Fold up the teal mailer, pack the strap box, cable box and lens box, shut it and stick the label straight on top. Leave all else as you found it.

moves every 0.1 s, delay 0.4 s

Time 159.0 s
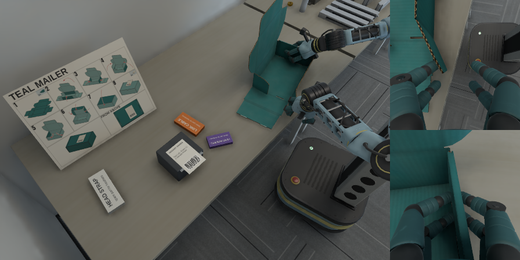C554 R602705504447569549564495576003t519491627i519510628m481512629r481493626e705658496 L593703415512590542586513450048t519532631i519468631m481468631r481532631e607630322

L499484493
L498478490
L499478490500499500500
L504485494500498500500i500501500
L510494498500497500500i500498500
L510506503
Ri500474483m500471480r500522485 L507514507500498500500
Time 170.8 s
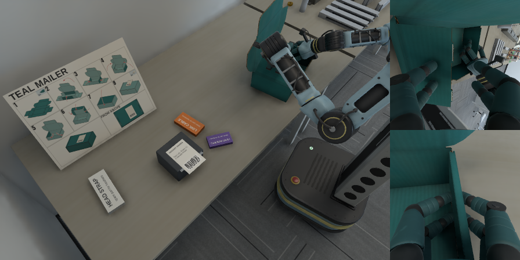C554 R602705504449569551566493575003t519491627i519510628m481512629r481493626e705660488 L577674460538571559539430560056t519537631i519465631m481462632r481537631e597655366

L464510447503497502500t500498500i500504500m500504500r500496500
L463513446503496502500t500494499i500509499m500509499r500491499
R501501500 L463516447504497502500t500493499i500511499m500511499r500489499
L464519447505497500500t500492499i500512498m500511498r500488498
L466526450507498498500t500500501i500498501m500497501r500502501
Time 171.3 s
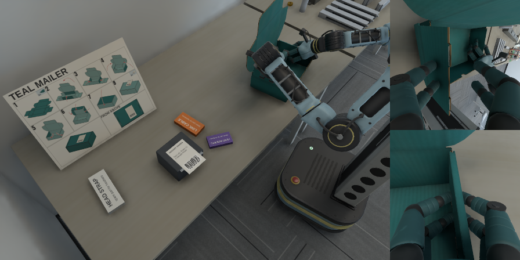C554 R602706504449569551566493575003t519491627i519510628m481512629r481493626e705660488 L566675444537570561539429558055t519536631i519465631m481466631r481536631e597653356

L470533454508499496500i500495501r500505501
R501501500 L480537469508500495500i500493501m500492501
L494537490507500496500
L508526511504500497500t500501500r500502500
L518508525
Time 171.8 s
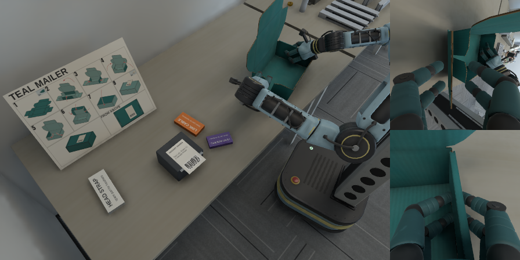C554 R602706504449569551566493575003t519491627i519510628m481512629r481493626e705660487 L551685422536564569536423553042t519530631i519472631m481473631r481528631e599650348

L524492533500499501500t500502500i500498500m500498500r500502500
L526484536499498503500r500502500
L527483537499497504500t500503500i500497500m500497500r500503500
L527483538498497504500m500498500
Rr500524484 L527487538497495506500t500503500i500497500m500497500r500504500
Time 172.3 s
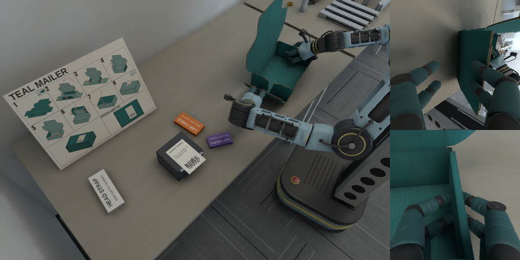C554 R602706504449569551566493575003t519491627i519510628m481512629r481493626e705660487 L553693426538557572532418548048t519532631i519468631m481468631r481532631e600652352

L528492539495494509500m500498500r500504500
L527499536494492512500t500501500r500504501
L525505531494491514500r500504501
L521508525495491516500
L516509519495492517500
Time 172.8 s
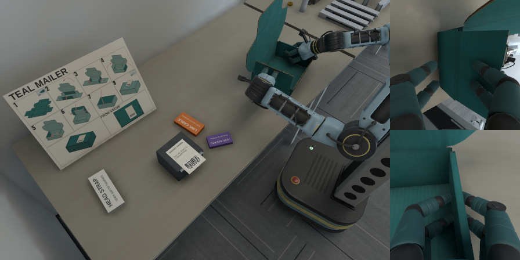C554 R602706504449569551566493575003t519491627i519510628m481512629r481493626e705660487 L564688442529564571536424554055t519536631i519465631m481465631r481534631e606655353

L512508513493492517500t500497500i500504500m500504500r500496500
L508507508491493518500t500493499i500510499m500510499r500489499
R500499500 L505506505489493519500t500490498i500516497m500516497r500482497
L503505504489494520500t500501500i500499500m500499500r500499500
L503505504489495520500t500502501i500496501m500499501r500502500
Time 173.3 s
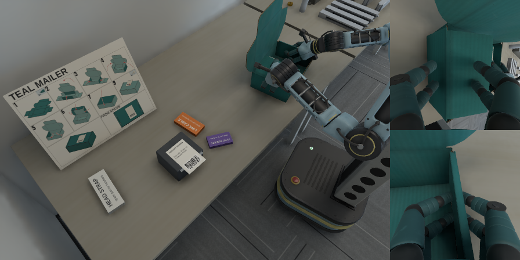C554 R602706504449569551566493575003t519491627i519510628m481512629r481493626e705660487 L572691453504574567544438565055t519535631i519465631m481465631r481536631e615658355

L503506504489495520500m500498501r500505501
L502507503489496520500t500498500i500499501m500502501r500501501
L501509502488496520500i500501500m500503500r500499501
L501509501489498516500m500504500r500497500
L501507500493499510500r500496500
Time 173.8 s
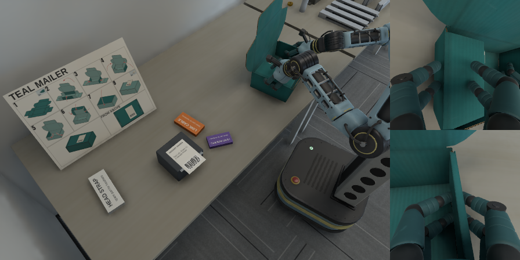C554 R602706504449569551566493575003t519491627i519510628m481512629r481493626e705660487 L573693455477581555552463577046t519532631i519469631m481467631r481532631e620660358

Lm500503500r500496500
R500499499502499501500 Lm500503500r500496500
hold
Lm500503500r500496500
L499503499499500501500t500498500i500503500m500502500r500498500
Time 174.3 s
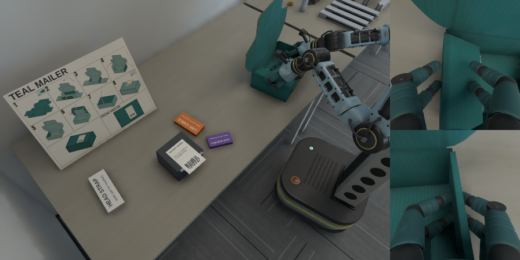C554 R602706504449569551566493575003t519491627i519510628m481512629r481493626e705660487 L573695455459580544555483582043t519530631i519470631m481469631r481531631e624661361

L498505499497500504500t500496499i500507499m500508498r500493499
L497507499495500507500t500495499i500509498m500510498r500490498
L496509499495500509500r500491498
L495509499495500509500i500504499
L496509499497500508500t500498500i500504500m500507499r500492499
L496508499498500507500t500498500i500505500m500507499r500492499
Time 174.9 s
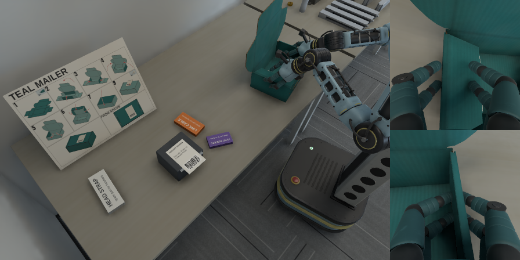C554 R602706504449569551565492575003t519491627i519510628m481512629r481493626e705660487 L572695455457579543555486582037t519527630i519474631m481471631r481530631e624661361

L496507499499500506500t500497500i500506499m500508498r500491499
L496507498500500505500t500497499i500507498m500508498r500491498
L495507498501500505500t500497499i500507498m500508498r500490498
L495508498502500504500t500497499i500507498m500509498r500490498e498499494
L496506498502500503500t500497499i500507498m500509497r500490497
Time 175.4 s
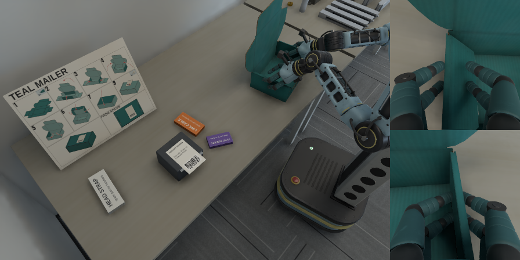C554 R602706504449569551566492575003t519491627i519511629m481512629r481493626e705660487 L571698455447575539556496583029t519523630i519478630m481477630r481525630e626661362

Li500508498m500509497r500490497
Lt500497499i500508497m500509497r500490497
Li500508497m500509497r500489497
Lt500497499i500508497m500510497r500489496
Lt500497499i500509497m500510496r500488496
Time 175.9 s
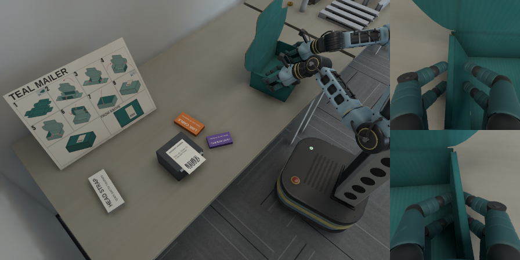C554 R602706504450569552566492575003t519492627i519511629m481512629r481493626e705661487 L569699455443571541556497583019t519518629i519483628m481482628r481520629e625661360

L501503500t500499500i500506498m500508497r500491497
Rt499510496i500472481m500472483 L500505502499500502500t500503501i500503499m500504499r500495498
L500508503499500503500t500505501i500500501m500501500r500498499
L499511503499500503500t499500500i500506498m500508498r500492497
R500499499501499502500 L499513501t500497499i500509497m500510497r500492497
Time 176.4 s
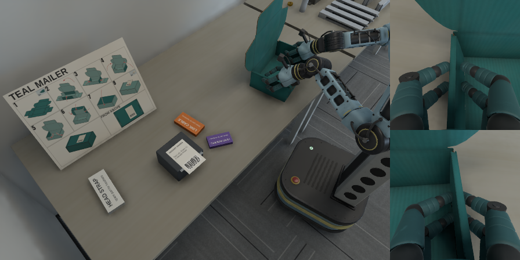C554 R602706504450569552566492575003t519492627i519511629m481512629r481493626e705660487 L569699455442570541556498583012t519514627i519486627m481485627r481516628e625661360

L499511500t500491497i500517492m500518492r500484493
L499509499t500494498i500515494m500516493r500488495
L499508498t500494497i500518491m500519491r500484493
Li500519491m500520491r500483492
L499508498t500496498m500520490r500481491
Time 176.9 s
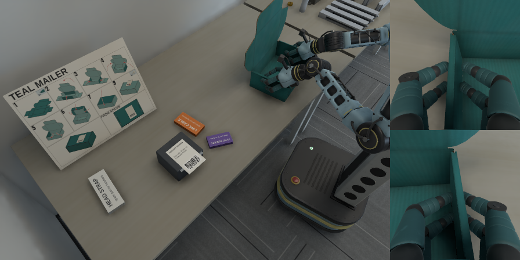C554 R602706504450569552566492575003t518492627i519511629m481512629r481493626e705660487 L568701455439568541556500583014t518515627i519485628m481484628r481514627e626661361

L499507497t500495498i500519490m500521490r500480491
Li500520490m500522489r500479490
L498507497m500521489
Lm500520490
Lt500494498
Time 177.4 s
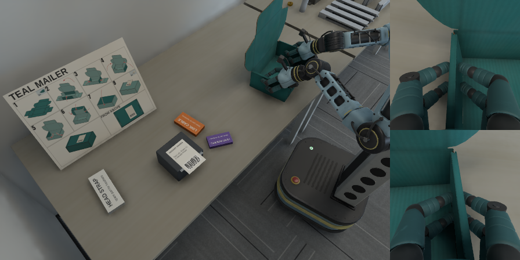C554 R602706504450569552566492575003t518492627i519511629m481512629r481493626e705661487 L568701455440568541556499583008t519511625i519487627m481486627r481514627e626661361

Li500517491r500481491
L500507498
Lr500483492
hold
Rt500507497i500476485m500476486r500519488 Lt500498499i500512494m500513493r500489495
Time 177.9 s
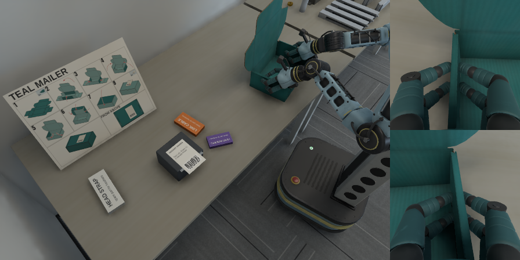C554 R602706504450569552566492575003t518492627i519511629m481512629r481493626e705661487 L567701455440568541556499583006t519511626i519489626m481488627r481512626e626661360

Rt500504499i500479488m500479489r500516491 Lt500500501i500509496m500510495r500492497
Rt500503499i500481489m500482490r500514492 Lt500501501i500506498m500507497r500494499
Rt500502500i500483491m500484492r500513493 Lt500502501i500504498m500505498r500496499
R500500499t500501500i500490496m500491496r500507497 Li500503499m500504499r500497499
R500500499501499501500t500501500i500499500m500499500r500501500 Lt500501500i500502499m500503499r500497499
Rt500499500i500502500m500502500r500498500 Lt500503501i500503499m500504499
Rt500498500 Li500502499
Lm500503499r500497499
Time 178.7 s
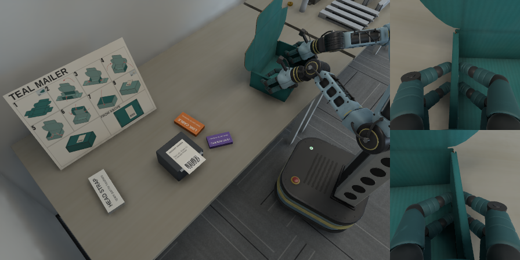C554 R602706504449569552566492575005t518491628i519512629m481513629r481492626e705661487 L567702455440568541556500583008t519513627i519489626m481488627r481512627e626661360

hold
Lt500492499i500510498m500511497r500490498
hold
Ri500498499 Lt500494499
Rm500498499r500501500 Lt500499500i500505498m500507498r500494498
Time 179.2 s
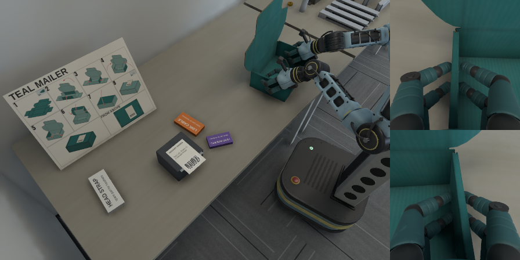C554 R602706504449569551565492575010t518489628i519515629m481515630r481490627e705660487 L567702455440568541556500583011t519516628i519488626m481488627r481513627e626661360

R500500500t500498500i500501499m500501499r500498500 Li500503499m500504499r500496499
Rm500502499 Lt500500499i500500499m500500499r500500499
Rt500498500r500498500 Lt500502500i500498500m500498500r500502500
Lt500502500i500498500r500502500
Rm500501500 Lm500499500
hold
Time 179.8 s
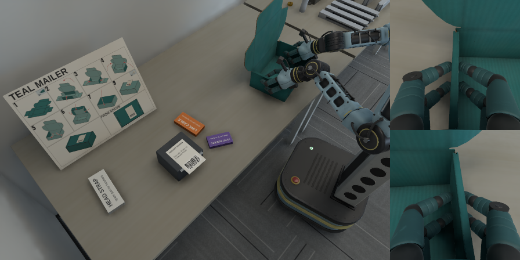C554 R602706504449569551565492575011t518488628i519515629m481516629r481489627e705660487 L568702455440568541556500583007t519512628i519489628m481488628r481513628e626661360

Rt500494501i500505501m500506501r500493502 Lt500503500i500497500m500497500r500502500
Rt500492502i500507502m500508502r500489503 Lr500502500
Rt500492502i500507502m500509502r500487504 Li500498500r500502500
Rt500495502m500507502r500488503
R500500500500499501500t500496502i500504501m500507502r500490503 L500501500t500504501i500495501m500496501r500504500
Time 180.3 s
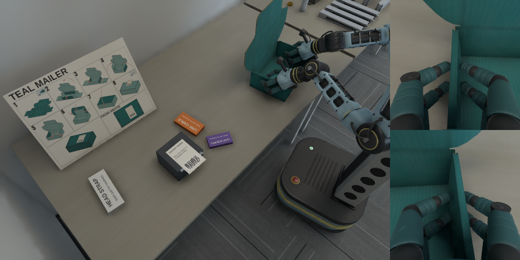C554 R602706504449569551565492575013t518486628i519516628m481517629r481487627e705660487 L568703455440569541556500583012t519514628i519486628m481486628r481516628e626661360

R501499502499497502500t500497501r500493502 L499503500499500501500t500506502i500493502m500494502r500506502
R501498503498496503500t500497501i500503501m500504501r500495501 L498504501498499501500t500507502i500491502m500492502r500509502
R501497504497495503500t500498500 L498505501498499502500t500506502i500493502m500493502r500508502
R501499504497495502500t500498500i500502500m500501500r500500499 L498506502r500506501
R502502503m500500499r500502499e505497511 L499507501499500501500r500503501
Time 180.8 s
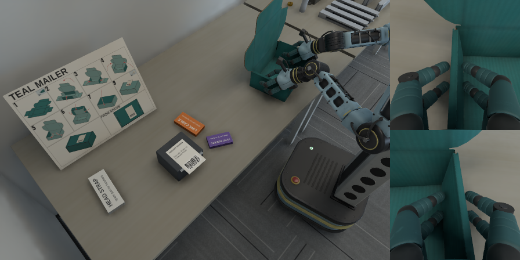C554 R602706504448569551565493576031t518476631i519524631m481528632r481470632e706660488 L567703455440569541556500583021t519519629i519482628m481482629r481522629e626661361

R501505502499498501500m500498499r500504499 L499509500
R501507502m500497499r500505499 L499511500r500499501
R501509502m500497500r500506499 L499513500i500499500m500499500r500497500
R501511502m500497500r500506499 L499514500r500496500
R501511503m500497500r500506500 L498515500r500495500
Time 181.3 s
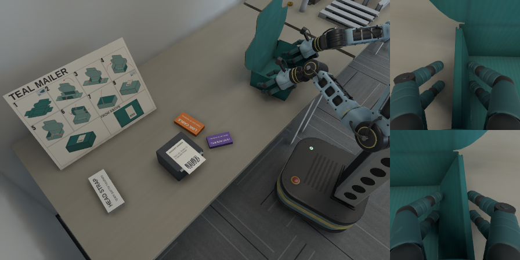C554 R602706504444569546561497579037t518473631i519526631m481531632r481466632e708659491 L567704455439570538555503583035t519526631i519474631m481474631r481532631e626661363

R501510503r500505500
R499501502500500500500r500502500 L499501502500500500500t500501500r500496499
Rr500499500 Lr500496499
R498500502r500499500
hold
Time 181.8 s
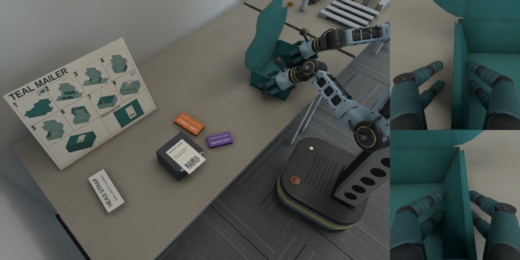C554 R602707504445571545561497579037t518473631i519527631m481527631r481473631e707659491 L568706455442573537556502583036t519526631i519474631m481474631r481530632e625661364

Rm500500499
hold
R500498502501499502500 L499499500501499504500r500497499
R501493503501498503500 L500494501503499506500
R502487505502498504500 L502484500504499507500
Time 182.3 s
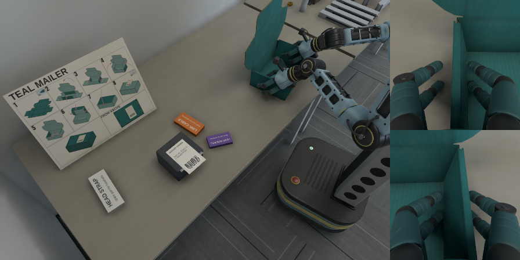C554 R602707504446571545561497579037t518473631i519527631m481526631r481473631e707660491 L567705456444574537556502583037t519527631i519474631m481474631r481528631e625662364

R503482505502498504500 L505472498504500506500
R506471502501498503500m500501501e511493510 L507459494503501504500e503496487
R510457497499497502500t500499500i500501500m500502501e513491512 L509451490503502501500t500501500i500498500m500498500r500498500e500495485
R514452497497496500500e514489517 L505457485500504497500e492495484
R517457501495494497500r500500499 L499471480496507492500t500502500r500498500
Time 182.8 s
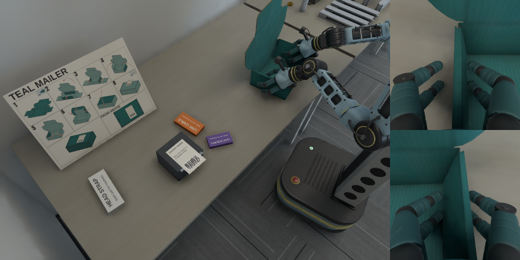C554 R602704506443569545560497580037t518473631i519527631m481526630r481472631e709659492 L567702456439569539556502583037t519527631i519474631m481474631r481528631e627661362

R520471509494492492500t500498500i500502500m500502500r500499500 L493485477492510489500t500502500i500498500m500498500r500501500
R521484517492489488500t500499500i500501500m500501500r500499500 L488493474490511487500t500501500r500502500
R522493522491488485500t500497500i500503500m500503500r500496500 L486497473490512486500t500502500i500497500m500497500r500504500
R523497524489487484500t500499500i500501500m500501500r500498500 L486498472490512486500t500501500i500499500m500499500r500503500
R524498524489487484500t500496500i500504500m500504500r500495500e507471538 L487498472490512486500t500503500i500497500m500497500r500504500
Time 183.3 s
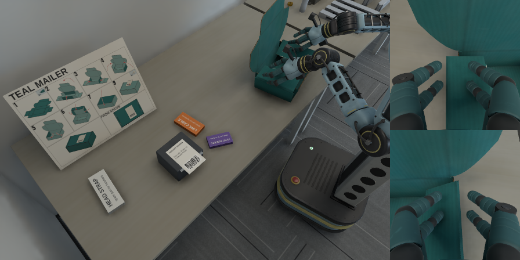C554 R607687506441571539555501583039t518472631i519527631m481528631r481472631e715654500 L569686450444572542560500580040t519528631i519472631m481472631r481527631e623659355

R524497525489487484500t500499500i500502500m500501500r500499500e506470536 L486497471489512486500t500501500i500499500m500499500r500502500e469488490
R524497525490488484500t500496500i500505500m500504500r500496500e503471532 L486497471489512486500t500504500i500496500m500496500r500504500e469487492
R524498525490488484500 L486497472490512485500e470487494
R518498519491490487500 L489498477492509488500
R511498511
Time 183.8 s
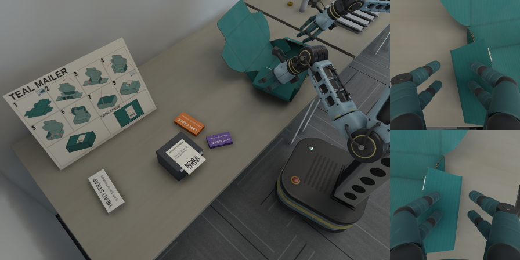C554 R617685515452586518539503592045t518469631i519530631m481531631r481469631e719643516 L564685439467586538573498568046t519531631i519469631m481469631r481531631e611655349

L498499494
L500499498499501499500
hold
R501500500
R499499497t500501500i500499500m500499500r500501500 L502499501500499500500t500499500i500501500m500501500r500498500
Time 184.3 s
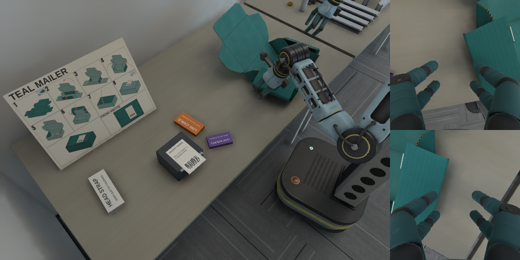C554 R625684523467594501527508596052t518466631i519534631m481533631r481466631e719635523 L559685429486594530581493558052t519534631i519466631m481466631r481534631e603651348

R491496487500503501500t500505499i500493499m500493499r500507499 L506495509498494499500t500495499i500507499m500507499r500492499
R482493475500505501500t500505500i500495500m500495500r500505500 L512490517496489499500t500495500i500505500m500505500r500495500
R475490466500507501500t500501500i500499500m500498500r500501500 L515486523495486499500t500496500i500507500m500507500r500494500
R473489464500508501500t500505499i500493499m500493499r500506499 L516484525495485499500t500496501i500503501m500503501r500498501
R473490464500508501500t500504500i500496500m500497500r500504500 L516484525495485498500t500497500i500504500m500504500r500495500
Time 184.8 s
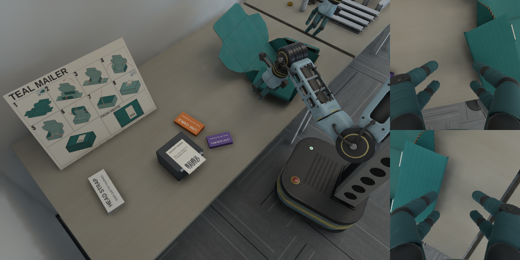C554 R625684522468595501527508596051t518466631i519534631m481533631r481466631e718636523 L560684429487595530581493559051t519534631i519467631m481466631r481533631e602652349

R473491464500508501500t500504499i500494499m500494499r500506499 L517485525495485498500t500492499i500510498m500510498r500489498
R474492466500508501500t500504501i500497501m500497501r500503501 L517487527495485498500t500497499i500503499m500503499r500497499
R474494467499508502500t500502500i500497500m500497500r500502500 L518490530495486499500t500493499i500510498m500510498r500491498
R475496468499507502500t500506499i500491498m500491498r500509499 L521495538t500501501i500497501m500497501r500503501
R476497469500507502500t500505500i500496500m500495500r500504500 L524500545498496500500
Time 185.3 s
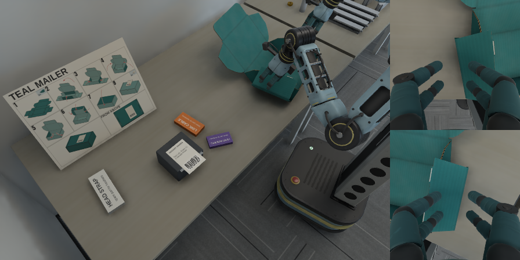C554 R614681509467594505537508592037t518473631i519526630m481526631r481474630e704647517 L566679439484597519567496575037t519527631i519474631m481474631r481526631e600656365

R476497470500508501500i500497501r500503501e467509483 L525505550e503498543
R478500471500508501500t500503501i500498501m500498501r500502501 L524506547e503496538
R482512476500506501500t500503501i500497501r500503501 L516505532
R488527482500504501500t500503499i500495499m500495499r500505499 L509502516r500501500
R494544489t500501500i500499500m500499500r500501500
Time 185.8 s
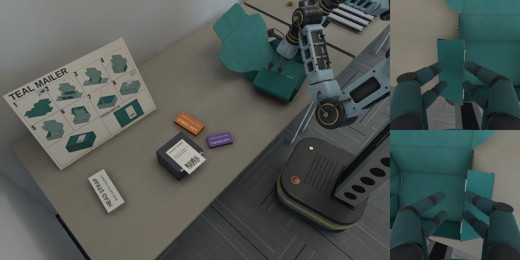C554 R603679495466594508548509587023t518480630i519519630m481518630r481480630e689654509 L574676455483598511555500584030t519523631i519477630m481477630r481522631e601657385

R498555494r500501500
R501557498e514504495
R502553500e512503496
R502541500e508502497
R502530500e506501497
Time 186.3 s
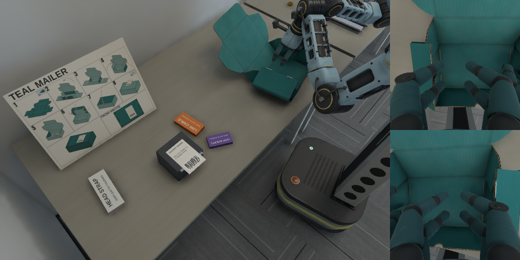C554 R596689487467594511554509584017t518483631i519516631m481515630r481483631e685657503 L579678466482598511555501584032t519524631i519476631m481476631r481524631e601656391

R502522500
R502518500
hold
R501510499m500503502
R501509498
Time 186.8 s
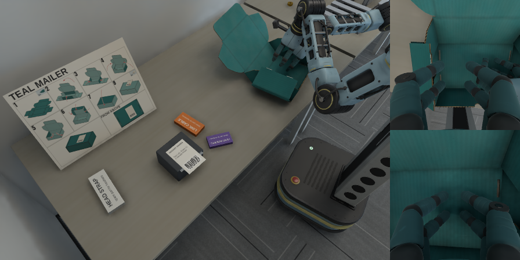C554 R596708487467594511554510584018t518483631i519517631m481516631r481484631e688658501 L579678466483598511555500584032t519524631i519476631m481476631r481524631e601656391

Rm500506504
Rm500506505
Rm500507505 L500500499
Rm500508506
Rm500509506
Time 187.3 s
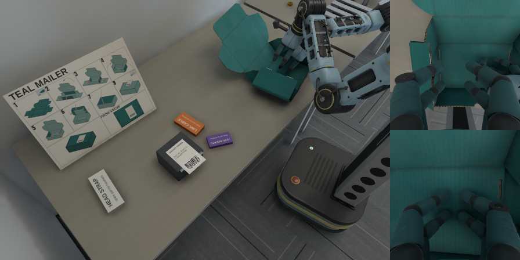C554 R596709487467594511554509584018t518483631i519517631m481513628r481484631e688657501 L579678466482598511555500584032t519524631i519476631m481476631r481524631e601656391

L499500498
Rm500510505
Rm500511505
hold
Rm500512505 L499500500
Rm500512506
Rm500513506
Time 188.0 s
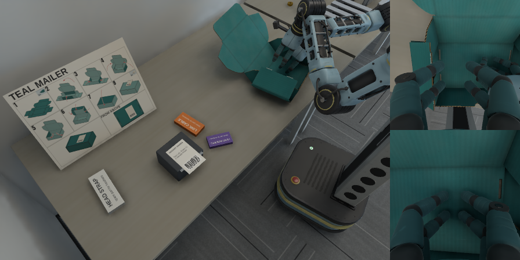C554 R596709487467594511554509584018t518483631i519517631m481514630r481484631e688658501 L579678465482598511555500584032t519524631i519476631m481476631r481524631e601656391

L500509500
Rm500514505 L501523502
L501534501
Rm500515505 L500537498
L496530492
Rm500516505 L491518486
L488509481
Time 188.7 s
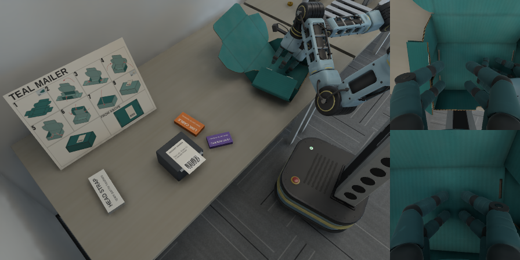C554 R596709487467594511554509584018t518483631i519517631m481514631r481484631e687658501 L579684466482598511555500584032t519524631i519476631m481476631r481524631e603657390

Rm500517505 L486504479
L485503479e493500480
Rm500517505 L484502480
Rm500517505 L481503486
L479504496m500500501
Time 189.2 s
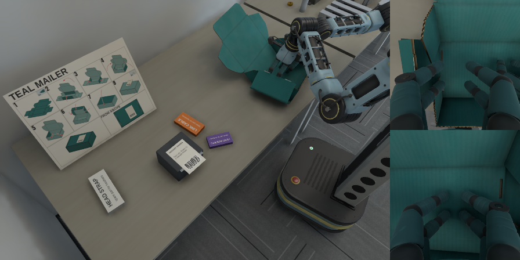C554 R596709487467594511554509584018t518483631i519517631m481515631r481484631e687658501 L576692460483598511555500584032t519524631i519476631m481476631r481524631e604659382

Rm500518505 L477505505
L477505511499500499500
L477505513499500498500
L478504514499500498500
Rm500519505 L480504513498500497500
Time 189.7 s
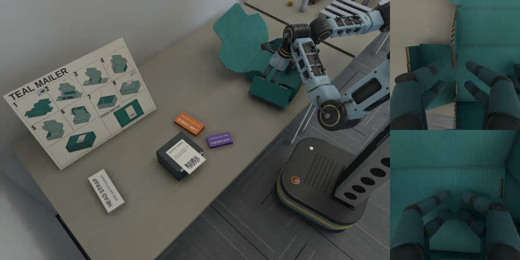C554 R596709487467594511554509584018t518483631i519517631m481515631r481484631e687658501 L568694455483598511555500584032t519524631i519476631m481476631r481524631e600658379

L481504513498501497500
L485503509m500500499
Rm500520505 L491501506499500499500
hold
hold
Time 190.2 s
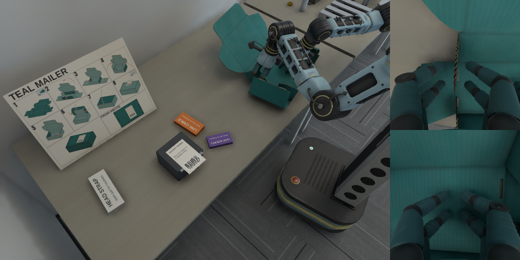C554 R596709487467594511554509584018t518483631i519517631m481516631r481484631e687658501 L559696461487599508555500584032t519524631i519476631m481476632r481524631e596655387

hold
hold
Rm500521504
L500501501
hold
Rm500521505
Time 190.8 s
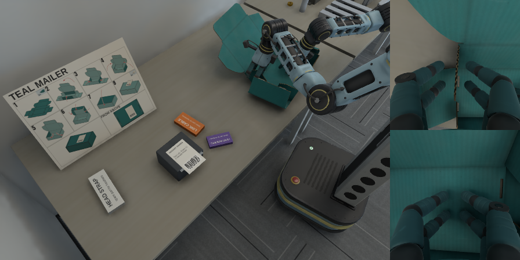C554 R596709486467594511554509584018t518483631i519517631m481516631r481484631e687658501 L556696462487599508555501584032t519524631i519476631m481476631r481524631e594654389

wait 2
L501500501
L501500502t500494499i500504500m500504500r500495500
Lt500494499
Lt500495500i500504500m500504500
Lt500496500i500504500m500504500r500496500
Lt500496500i500504500m500504500r500496500
Lt500496500i500504500m500504500r500496500
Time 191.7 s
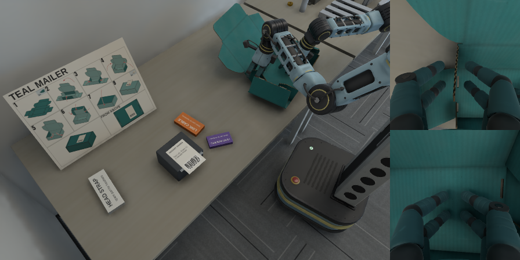C554 R596709486467594511554509584018t518483631i519517631m481516631r481484631e687658501 L557696462488599508555501584026t519520631i519478631m481479631r481521631e594654390

Lt500496500i500504500m500504500r500496500
Lt500496500i500504500m500504500r500496500
Rm500521506 Lt500496500i500504500m500504500r500496500
Lt500496500i500504500m500504500r500496500
Lt500496500i500504500m500504500r500496500
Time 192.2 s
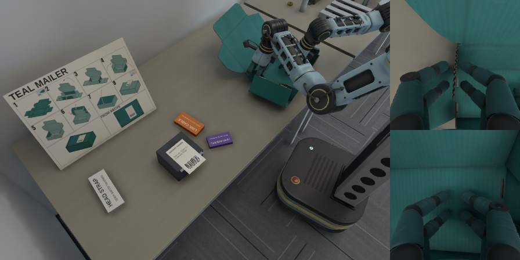C554 R596709486467594511554509584018t518483631i519517631m481516631r481484631e687658501 L557696463488599508555500584014t519514631i519484631m481484631r481516631e594654390

Lt500496500i500504500m500504500r500496500
Rm500522505 Lt500496500i500504500m500504500r500501500
Lt500501500i500504500m500499500
L500500500i500504500r500502500
Rm500522504 Lt500498499i500501500m500502499r500499500
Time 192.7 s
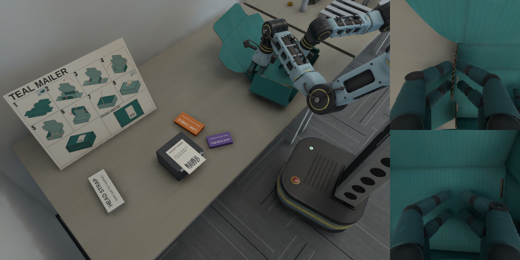C554 R596709486467594511554509584018t518483631i519517631m481516632r481484631e687658501 L557696463487599508555500584003t519508631i519489631m481489631r481510631e594654390

Lt500488495i500513494m500516493r500485494
Lt500479489i500525484m500528484r500472484
Lt500475485i500532477m500533478r500468478
Lr500471480
Rm500523504
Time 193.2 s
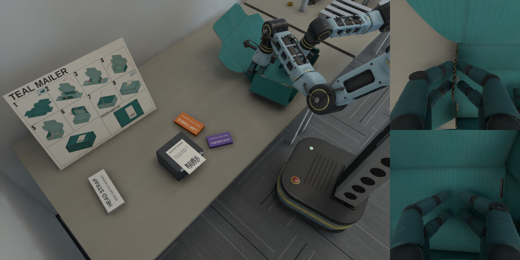C554 R596709486467594511554509584018t518483631i519517631m481516631r481484631e687658501 L557696462487599508555500584000t519508631i519493631m481491630r481508630e594654390

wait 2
L503500498503499504500
L507500496506499509500
L509500494508499512500
R502508501 L510501493509500513500e512508470
R503489501 L510501493509500513500
